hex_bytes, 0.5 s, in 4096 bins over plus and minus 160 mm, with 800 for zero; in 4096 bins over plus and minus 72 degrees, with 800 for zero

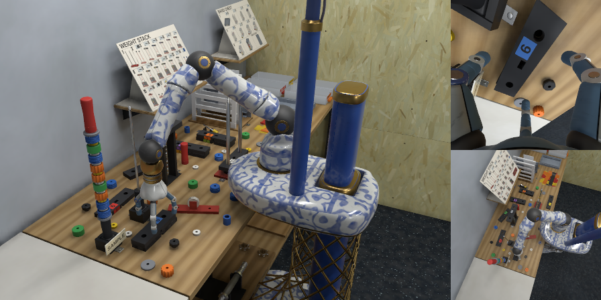R -235 880 1191, -1 100 0, 90 1 -44, 120, tips 0 -68 147, 59 33 147, -59 34 147. Base. Camera 955, 0 46 89, 100 0 0

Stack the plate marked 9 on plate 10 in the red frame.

8007FF9548008007F266280089F80072A7858008D6785800800800800
